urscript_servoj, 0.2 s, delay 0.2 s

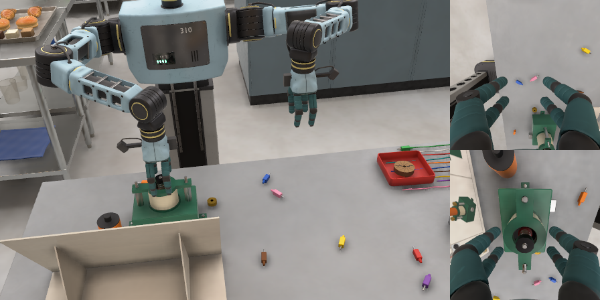R joints 98 20 -102 80 -81 82 57, 519 -58 146, 0 0 -100, -100 -3 0, 75, tips 19 -46 131, 19 46 131, -19 45 131, -19 -45 131. L joints 114 75 -101 114 -79 98 39, 414 326 236, 0 0 -100, 100 0 0, 54, tips 19 35 131, 19 -35 131, -19 -35 131, -19 34 131. Torso joints 685. Base. Camera 1477 76 885, -82 3 -57, 8 99 -6
servoj([1.7157, 0.3439, -1.7875, 1.3964, -1.4090, 1.4283, 1.0008]) # right
rq_move(84) # right
set_thumb([0.019, -0.046, 0.131]) # right
set_index([0.019, 0.046, 0.131]) # right
set_middle([-0.019, 0.045, 0.131]) # right
set_ring([-0.019, -0.045, 0.131]) # right
servoj([1.9922, 1.3125, -1.7679, 1.9964, -1.3863, 1.7167, 0.6868]) # left
rq_move(131) # left
set_thumb([0.019, 0.035, 0.131]) # left
set_index([0.019, -0.035, 0.131]) # left
set_middle([-0.019, -0.035, 0.131]) # left
set_ring([-0.019, 0.034, 0.131]) # left
set_torso([0.685])
set_base([0.000, 0.000, 0.0000])

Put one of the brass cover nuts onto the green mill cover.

servoj([1.7594, 0.2349, -1.7275, 1.3954, -1.3330, 1.4186, 1.1280]) # right
rq_move(85) # right
set_middle([-0.019, 0.046, 0.131]) # right
servoj([1.9885, 1.3134, -1.7708, 1.9972, -1.3898, 1.7113, 0.6861]) # left
set_ring([-0.019, 0.035, 0.131]) # left
set_torso([0.687])
set_base([0.000, 0.000, 0.0001])
